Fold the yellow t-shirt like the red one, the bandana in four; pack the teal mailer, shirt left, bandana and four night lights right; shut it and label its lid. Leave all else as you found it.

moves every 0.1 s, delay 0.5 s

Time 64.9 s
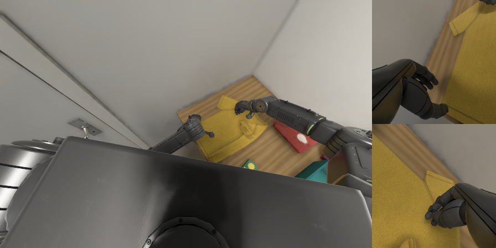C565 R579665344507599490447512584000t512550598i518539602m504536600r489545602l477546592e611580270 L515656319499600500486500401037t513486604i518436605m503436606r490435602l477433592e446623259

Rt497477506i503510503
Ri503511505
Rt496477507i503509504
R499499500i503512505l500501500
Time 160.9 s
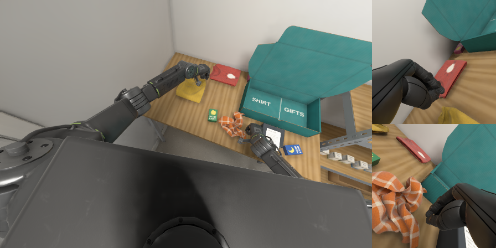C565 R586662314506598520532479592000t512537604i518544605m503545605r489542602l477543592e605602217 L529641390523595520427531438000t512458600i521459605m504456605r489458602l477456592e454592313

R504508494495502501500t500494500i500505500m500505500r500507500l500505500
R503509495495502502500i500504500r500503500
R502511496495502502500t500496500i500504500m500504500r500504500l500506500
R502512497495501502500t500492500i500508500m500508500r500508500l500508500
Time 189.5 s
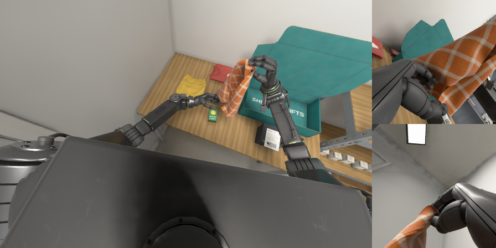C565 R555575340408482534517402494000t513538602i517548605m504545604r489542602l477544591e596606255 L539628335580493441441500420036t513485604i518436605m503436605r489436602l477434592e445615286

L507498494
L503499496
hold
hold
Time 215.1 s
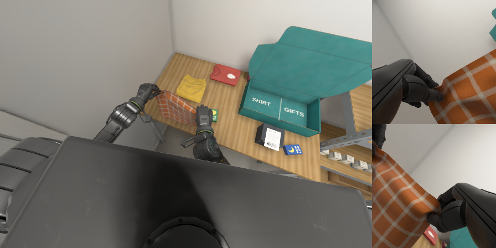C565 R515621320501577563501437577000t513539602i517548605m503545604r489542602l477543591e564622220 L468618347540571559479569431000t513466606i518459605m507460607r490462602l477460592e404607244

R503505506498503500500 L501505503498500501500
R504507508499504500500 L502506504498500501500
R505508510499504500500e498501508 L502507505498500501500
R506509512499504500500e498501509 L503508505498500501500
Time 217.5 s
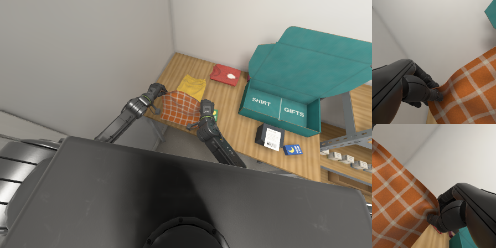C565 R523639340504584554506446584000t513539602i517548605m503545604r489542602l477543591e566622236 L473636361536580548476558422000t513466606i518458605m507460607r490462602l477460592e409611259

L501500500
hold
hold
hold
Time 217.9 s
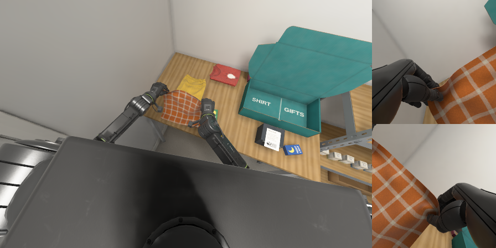C565 R524642343504585553506447585000t513539602i517548605m503545604r489542602l476543591e566622239 L474639364536581547476556421000t513466606i518458605m507460607r490462602l477460592e410611263

hold
hold
hold
hold
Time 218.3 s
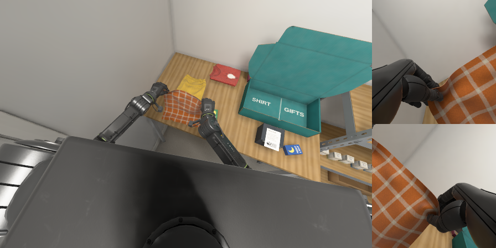C565 R525643344504585553506447585000t513539602i517548605m503545604r489542602l476543591e566622240 L474639365536581547476556421000t513466606i518458605m507460607r490462602l477460592e411611264

hold
R501500500
R502500502 L501500501
R502501505 L501501503500499500500
R503502508 L501502505
R504504511499499500500 L501503506499499500500
R504505514 L501504508499499500500
R505506516499498500500e505497517 L501505509499498500500
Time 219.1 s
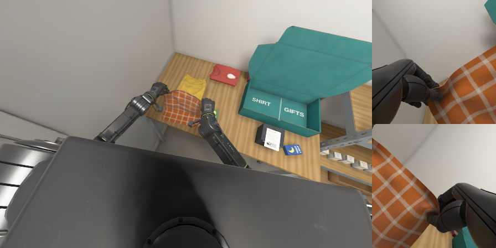C565 R525643344504585553506447585000t513539602i517548605m503545604r489542602l477543591e566622240 L474639365536581547476556421000t513466606i518458605m507460607r490462602l477460592e411611264

R505507517e504497518 L501506510
R505508517500498500500 L501507509499498501500
R505509516 L501508508499498501500
R504509515499498500500 L500509507
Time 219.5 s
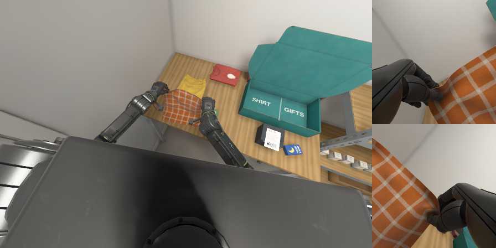C565 R526644347503585552506448585000t513539602i517548605m503545604r489542602l476543591e566622242 L474640367535581546477556420000t513466606i518458605m507460607r490462602l477460592e412612265

R504509513 L500509506499498500500
R504509511499498500500 L500510505499498500500
R503510509 L500510504499497500500
R503510507499498500500 L500510503
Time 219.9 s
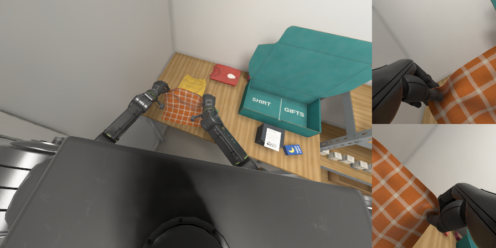C565 R527647353503585552504448585000t513539602i517548605m503545604r489542602l476543591e567621247 L475643370534582546478555419000t513466606i518458605m507460607r490462602l477460592e414612268

R502510505 L500510502500498500500
R501510503 L501511501500498500500
R501511501500499500500 L501511500
R501511500501499500500 L500513498
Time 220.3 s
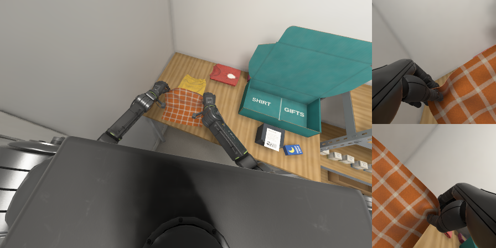C565 R528650358502586551502449586000t513539602i517548605m503545604r489542602l477543591e567620251 L474646372533582546480554418000t513466606i518458605m507460607r490462602l477460592e417613269

R501512498 L499513496501499500500
R500513496502500500500 L499515494
R500514495502500500500 L498514493502500500500
R499513494 L498515492502500500500
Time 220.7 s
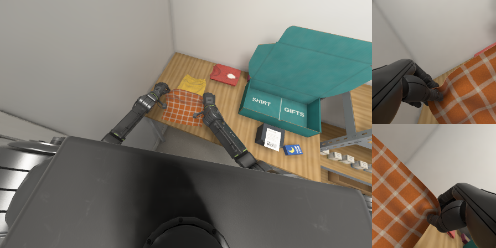C565 R528654360501587550501450587000t513539602i517548605m503545604r489542602l477543591e567619253 L474650373532583546482553417000t513466606i518458605m507460607r490462602l477460592e420615269

R499513494502500500500 L498514491502500500500
R498512493502500500500 L498514491502500500500
R499512491502500500500 L498512490502500500500
R498510490502500500500 L497512488
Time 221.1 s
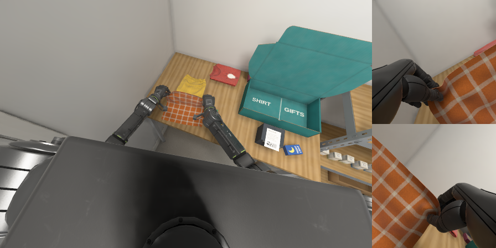C565 R529657360501586551501449586000t513539602i517548605m503545604r489542602l476543591e565620252 L474654373532582547483554418000t513466606i518458605m507460607r490462602l477460592e422616268

R498510488502500500500 L497511487
R497509488503500500500 L497511486502500500500
R497509487e496502490 L497510485
R497509487503500500500e499501492 L497510485502500499500
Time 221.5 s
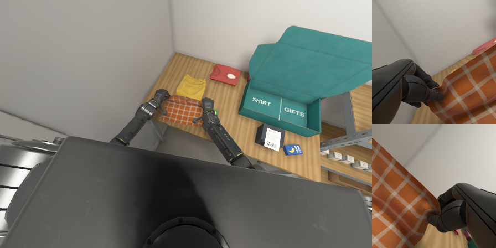C565 R528663358501585553500447585000t513539602i517548605m503545604r489542602l477543591e562621250 L473660370532581549482556419000t513466606i518458605m507460607r490462602l477460592e424617265

R498509487e502500494 L497510485
R498509487502500500500e503500494 L497510485502500500500
R498509487502500500500e503500495 L497510485
R497508487 L497510485502500500500
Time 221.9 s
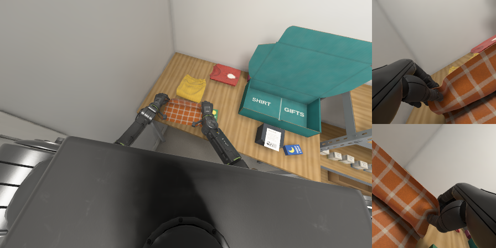C565 R527666355501584555500445584000t513539602i517548605m503545604r489542602l477543591e560622247 L472663367532580550483557420000t513466606i518458605m507460607r490462602l477460592e425618262

R497508487502500500500 L497510485
R497508487502500500500 L497510484
R497508486503500500500 L497509485501499500500
R497508486 L497508485501499500500
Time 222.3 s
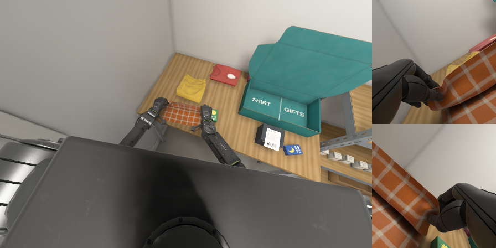C565 R526669351501582557500443582000t513539602i517548605m503545604r489542602l476543591e560622244 L471667362533579552483559421000t513466606i518458605m507460607r490462602l477460592e426619257

R498507488 L497507487
R498505490501500501500 L498506488501500500500
R499504492501500500500 L498505490
R499503493501500500500 L499503493
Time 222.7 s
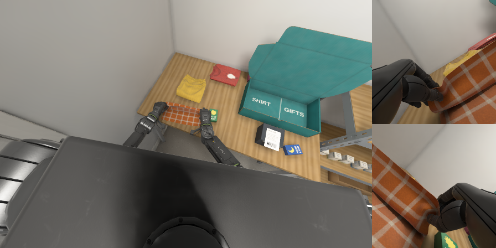C565 R525672347501581559500441581000t513539602i517548605m503545604r489542602l477543591e560623242 L470671357533578553483560422000t513466606i518458605m507460607r490462602l477460592e427620253

L499502495
R500501497
hold
hold
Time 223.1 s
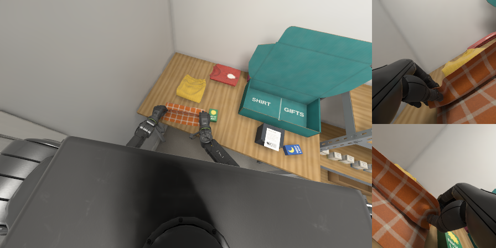C565 R524674343500579561501439579000t513539602i517548605m503545604r489542602l476543591e560623240 L469673353533578554484561422000t513466606i518458605m507460607r490462602l477460592e428620250

hold
R500500498 L500500498501500500500
R500501497501501500500 L500501497
R499503495 L499504495502500500500
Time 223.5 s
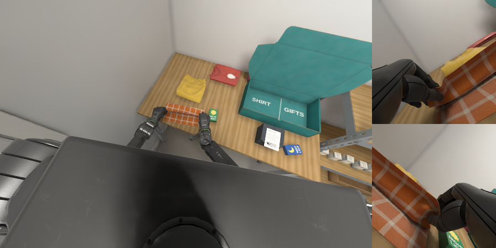C565 R524675342501579561500439579000t513539602i517548605m503545604r489542602l477543591e561623239 L469674351533577554484561423000t513466606i518458605m507460607r490462602l477460592e429620248

R499504494502502500500 L498505494
R498505493502503500500 L498507493502499501500
R498505493502503501500 L498507492502499501500
R498505492502503501500 L498507492502499501500
R498505493502503500500 L498506492502499501500
R498504494 L498506494502499501500
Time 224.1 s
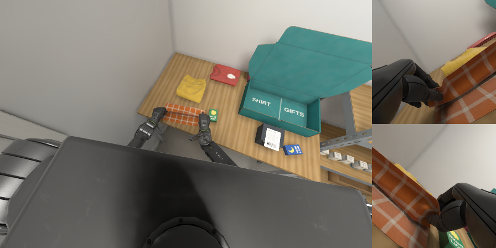C565 R524676341501579562501438579000t513539602i517548605m503545604r489542602l477543591e561623239 L468675351533577555484562423000t513466606i518458605m507460607r490462602l477460592e429620248

R499503495501502500500 L499505495
hold
R500501498
hold
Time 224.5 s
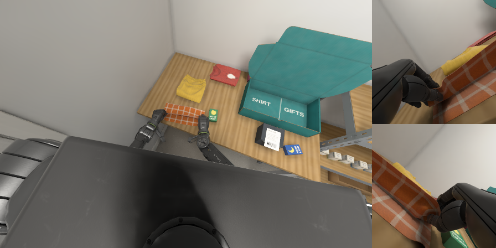C565 R523678339503577563504437577000t513539602i517548605m503545604r489542602l476543591e560623239 L468677349532576557484563424000t513466606i518458605m507460607r490462602l477460592e431621246

hold
hold
R501499499t502512495i500488496m501497499l500501500 L500499499t502476490i498511495m497508495r500499500l500499500
R501498499t501504498i500493498m501500500r500503500l500504500 L500498499t501484494i499507497m497505497r500498500l499497500
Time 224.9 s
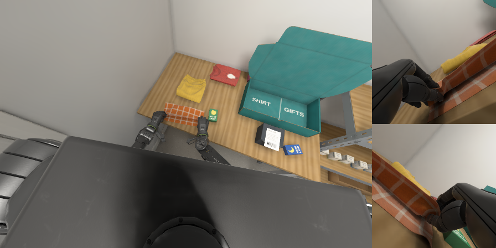C565 R523679338504576564505435576000t513539602i517548605m503545604r489542602l477543591e558623239 L467679347531575558484565425000t513466606i518458605m507460607r490462602l477460592e432621245

R501498499499500500500t500495501i500498499m500503501r500506500l500505500 L500497499t500499498i499495501m499495498r500495499l500491500
R500497498t499491502i499501500m500505501r500507500l500507500 L500497498499500500500t500499499i497499500m501499499r500497500l500497500
R500497498498500500500t499489502i499503500m499507501r500507500l500506500 L500497498t500504499i498497499m501494499r500493501l500496500
R500496498t500491502r500504500 L500496498498500500500m501497500r500496501l501498500
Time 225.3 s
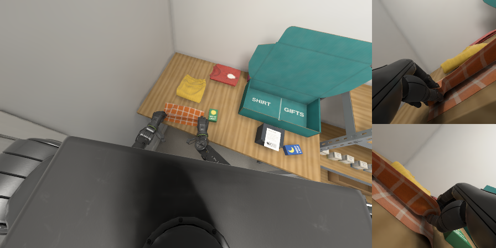C565 R523679338504576564506435576000t513539602i517548605m503545604r489542602l477543591e558623239 L467679347531575558484565425000t513466606i518458605m506460607r490462602l477460592e432621245

R500497498t500494500i500504499m500504500r500505500l500505500 Lt501508499i499492499m501491500r500493500l500493500
R500497498499501500500t500498500i500502500m500501500r500502500l500503500 L500497498498500501500t500504500i500496500m500497500r500497500l500496500
R500498497498501500500t500497500i500504500m500503500r500504500l500505500 L500497497t500507500i500493500m499494500r500493500l500493500
R500498496t500498500 L500498496499500501500t500506500i500495500m499495500r500493500l501494500
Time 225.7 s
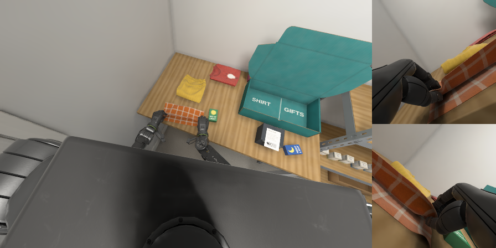C565 R523679338504577564506436577004t513532604i518549605m504548605r489548602l477549591e558623239 L467679347531576558484564425000t512465605i518455606m503457605r490458602l476455592e432621245

R499498494498500500500 L499498494498500501500m500495500r500494500l500494500
R498498491497500500500 L499498492497499502500
R497498486496500501500 L498498489496499502500
R496499481496500501500 L497499486496499502500
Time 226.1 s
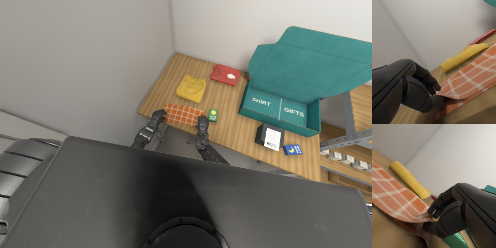C565 R523678337505578562506437578015t513525605i517553605m503553605r489553602l477555591e558623237 L467678347530577556484562424008t513471604i517450605m504450605r490451602l476449592e431621244

R495499478496500500500 L496499484497499502500
R494499476496500500500 L496499482497499502500
R494499478496500500500 L496499483497499502500
R495499479496500501500 L497498484496499502500
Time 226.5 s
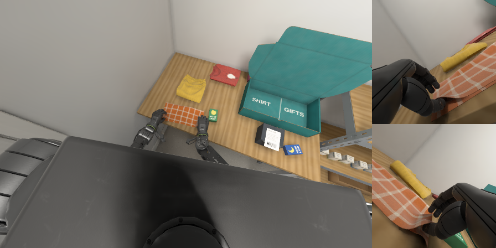C565 R522677335505580560506440580019t512524605i517555605m503555605r489556602l477558591e558623235 L466677345529579554483560422019t513477604i517445605m503445605r490445602l477443592e430620243

R497497483496499501500 L498496487496499502500
R498494487496499501500e506499489 L498494489496499503500
R498489490495498500500e512499493 L499489491495499503500
R498485492495497500500e513499495 L499485493495499503500
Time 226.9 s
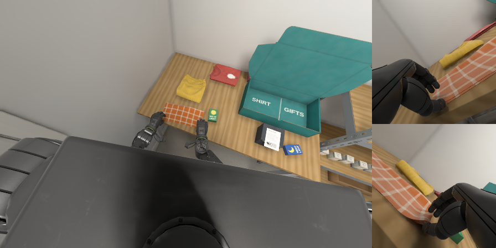C565 R521677328505583556506444583019t512523605i517555605m503555605r489556602l477558591e557623229 L465677340526582551482556419019t513477604i517445605m504445605r490445602l477442592e429619238

R498485493495497500500e511499495 L500484495496499503500
R499487495 L500487496
L500492498499500501500
R500496499
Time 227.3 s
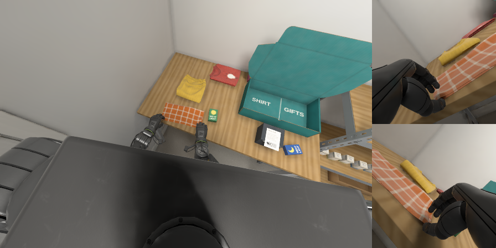C565 R520676323503586552506448585019t512523605i517555605m503555605r489556602l477558591e558623224 L464676336523585548482552416019t513477604i517445605m504445605r490445602l477442592e428618234

hold
hold
hold
hold
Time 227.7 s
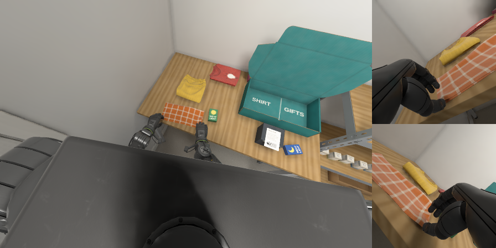C565 R519671321502588547504453588019t512523605i517555605m503555605r489556602l477558591e561622222 L464671334520588544481548414019t513477604i517445605m504445605r490445602l477442592e426616231

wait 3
B504499503
B514496511
B529492523
B542489535
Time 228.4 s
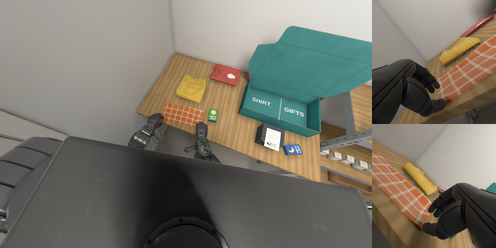C565 R519671321502588547504453588019t512523605i517555605m503555605r489556602l477558591e561622222 L463671334520588544481547414019t513477604i517445605m504445605r490445602l477442592e425616231

B552487542
L502502504 B555486544
B553487543
B545489537
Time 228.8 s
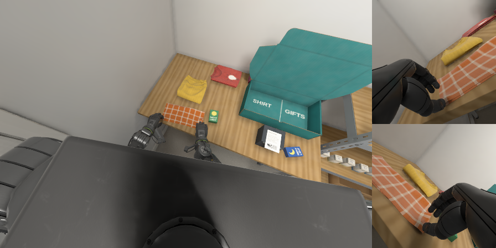C565 R519670322502588548503452588019t512523605i517555605m503555605r489556602l477558591e562623222 L464671335521587544481548414019t513477604i517445605m504445605r490445602l477442592e425616232

R498498496500500500500 B534491528
B518495515
hold
hold
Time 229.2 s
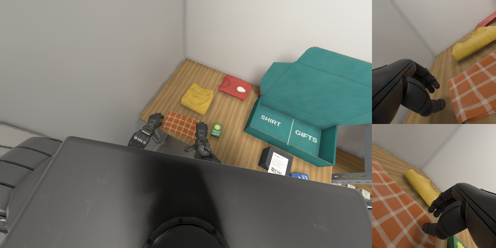C565 R518671320502588547504453588019t512523605i517555605m503555605r489556602l477558591e559622218 L463671334520588543481547414019t513477604i517445605m504445605r490445602l477442592e423616229

hold
hold
hold
hold
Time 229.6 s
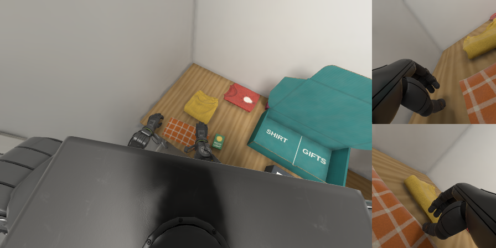C566 R518671319502589547504453588019t512523605i517555605m503555605r489556602l477558591e561622219 L463671332520588543481547414019t513477604i517445605m504445605r490445602l477442592e424616228

hold
hold
hold
R501499498500499500500
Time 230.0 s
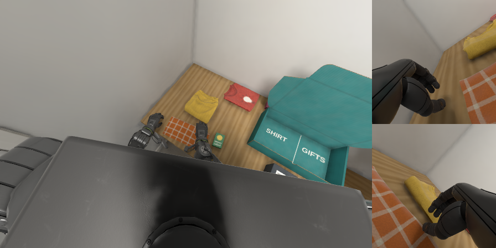C565 R519671321502588547504453588019t512523605i517555605m503555605r489556602l477558591e562622222 L464671334520588544481547414019t513477604i517445605m504445605r490445602l477442592e425616231

R501500498499497499500m500501500
R502499496497494499500
R503499494496491498500t500499500i500501500r500501500l500501500
R505498491495487497500
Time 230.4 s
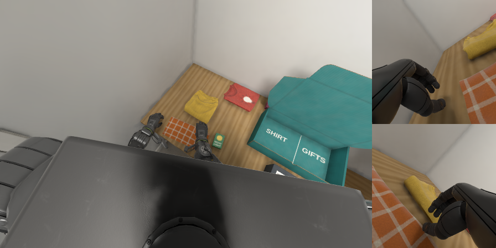C565 R519671321502588547504453588019t512523605i517555605m503555605r489556602l477558591e561622222 L463671334520588544481547414019t513477604i517445605m504445605r490445602l477442592e425616231

R506498490494484497500m500501500r500501500
R507498488492481497500t500499500
R507498487491480496500t500499500i500501500r500501500l500501500
R507498487491479496500t500499500
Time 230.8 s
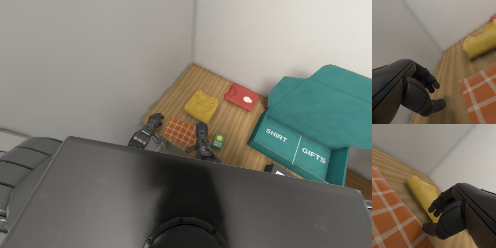C565 R519671320501589546501454589020t512523604i517555605m503556605r489556602l477558591e563622222 L463671334520588544481547414019t513477604i517445605m504445605r490445602l477442592e425616231

R507498486491479496500t500499500i500501500m500501500r500501500
R507497486491479496500t500499500
R506497486491479496500t500499500i500501500m500501500r500501500l500501500
R506497487491478496500t500499500
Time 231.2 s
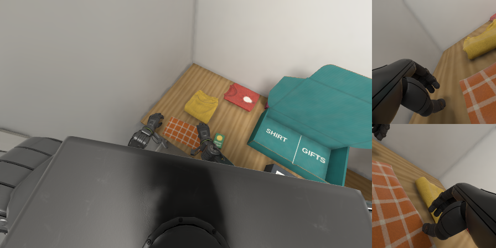C565 R521670316497592538482462591022t512522604i517556605m503557605r489557602l476559591e573620224 L463671334520588544481547414019t513477604i517445605m504445605r490445602l477442592e425616231

R506498486490478496500t500498500i500501500m500501500r500501500l500502500
R507498487490479495500
R507498487490479495500i500501500m500501500r500501500
R506498487491480496500
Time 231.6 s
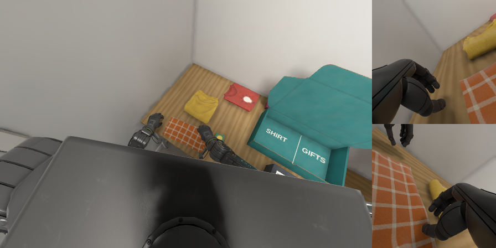C565 R522670312494596528459472587024t512521604i517557605m503558605r489558602l476559591e588615231 L463671334520588544481547414019t513477604i517445605m504445605r490445602l477442592e425616231

R506498487491480496500i500501500m500501500r500501500
R506498489492483497500
R505498491494486497500
R503498494495490498500
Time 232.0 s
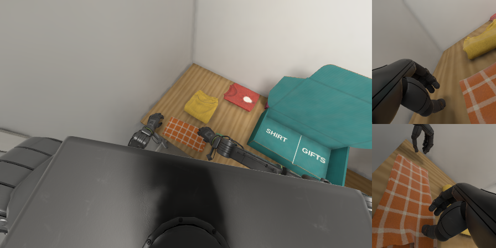C565 R524669307494598516437483576026t512520604i517558605m503559605r489559602l476561591e600607241 L463671334520588544481547414019t513477604i517445605m504445605r490445602l477442592e425616231

R501498495497493499500
hold
hold
R500500499
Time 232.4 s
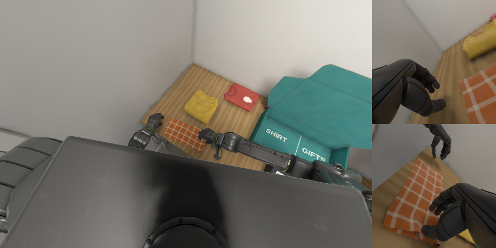C565 R526669303496600506422493562027t512520604i517559605m503560605r489560602l476561591e606599251 L463671334520588544481547414019t513477604i517445605m504445605r490445602l477442592e425616231

hold
hold
hold
hold
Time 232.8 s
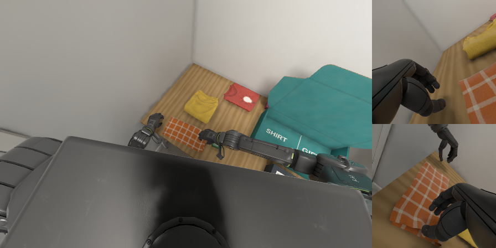C565 R527668301497600502417496556028t512520604i517559605m503560605r489560602l476561591e608596256 L463671334520588544481547414019t513477604i517445605m504445605r490445602l477442592e425616231

hold
R499499499
R498499499
hold
R499500499
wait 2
R500502499
R499505499
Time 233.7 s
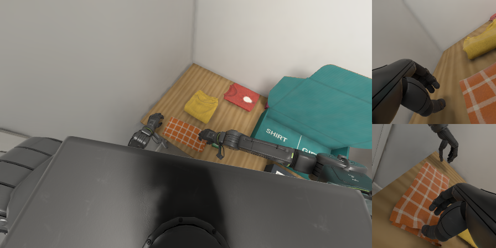C565 R527669301497600502417496555028t512520604i517559605m503560605r489560602l476561591e608595256 L463671334520588544481547414019t513477604i517445605m504445605r490445602l477442592e425616231

R498509500499499499500e496501507
R498513500
R498516501499499498500
R498518500499499498500
R497518500499498498500
R498517500
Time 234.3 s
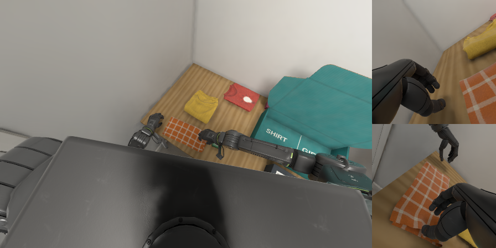C565 R527669301497600502417496556028t512520604i517559605m503560605r489560602l476561591e608596256 L463671334520588544481547414019t513477604i517445605m504445605r490445602l477442592e425616231

R498513501
R498510500500499499500
hold
hold
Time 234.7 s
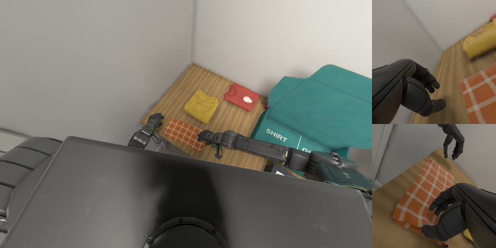C565 R526674301498600501416498554028t512520604i517559605m503560605r489560602l476561591e605597259 L463671334520588544481547414019t513477604i517445605m504445605r490445602l477442592e425616230

hold
hold
R500500499
R500501499
